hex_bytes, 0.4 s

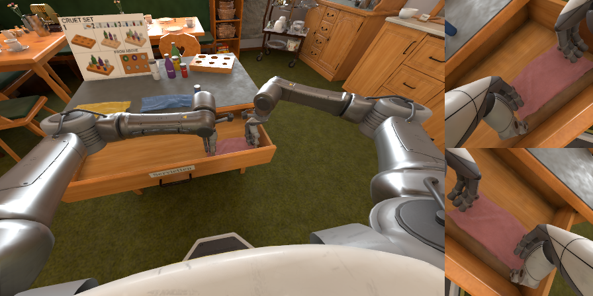R 140 524 433, 14 87 -48, -24 50 83, 30, tips 15 27 134, 25 74 135, 6 74 135, -11 74 131. L -42 524 391, 7 87 -49, 13 -50 -86, 31, tips 15 -27 134, 25 -74 135, 6 -74 135, -11 -74 131. Base. Camera 1254, 0 79 62, 100 0 0

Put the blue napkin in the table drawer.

7EB7B060F7478067FEB518008008008008008008008008008008008007FD85160C8B87F87F9B37800800800800800800800800800800800800800800800
